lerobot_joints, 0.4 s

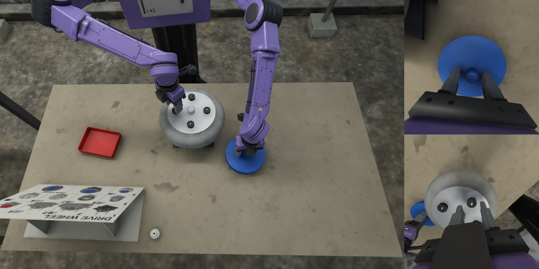R joints 117 14 62 90 -38 -84 141, 491 -8 199, 0 0 -100, -79 -62 0, 40. L joints 102 13 26 53 -17 -66 32, 641 242 45, 0 0 -100, 0 100 0, 50. Torso joints 730. Base. Camera 968 67 957, -42 1 -91, 11 99 -3
{"right_j1.pos": 117.1, "right_j2.pos": 13.6, "right_j3.pos": 61.9, "right_j4.pos": 90.1, "right_j5.pos": -37.8, "right_j6.pos": -83.9, "right_j7.pos": 141.1, "right_grip.pos": 42, "left_j1.pos": 102.0, "left_j2.pos": 13.0, "left_j3.pos": 26.4, "left_j4.pos": 52.5, "left_j5.pos": -16.9, "left_j6.pos": -66.0, "left_j7.pos": 32.4, "left_grip.pos": 53, "t1.pos": 730.4, "forward.pos": 0.0, "left.pos": 0.0, "turn_left.pos": 0.0}

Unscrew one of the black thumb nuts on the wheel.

{"right_j1.pos": 117.2, "right_j2.pos": 13.6, "right_j3.pos": 61.9, "right_j4.pos": 90.1, "right_j5.pos": -37.6, "right_j6.pos": -84.1, "right_j7.pos": 141.1, "right_grip.pos": 42, "left_j1.pos": 105.9, "left_j2.pos": 14.7, "left_j3.pos": 28.2, "left_j4.pos": 55.5, "left_j5.pos": -18.2, "left_j6.pos": -68.9, "left_j7.pos": 34.7, "left_grip.pos": 53, "t1.pos": 728.8, "forward.pos": 0.2, "left.pos": 0.0, "turn_left.pos": 0.0}
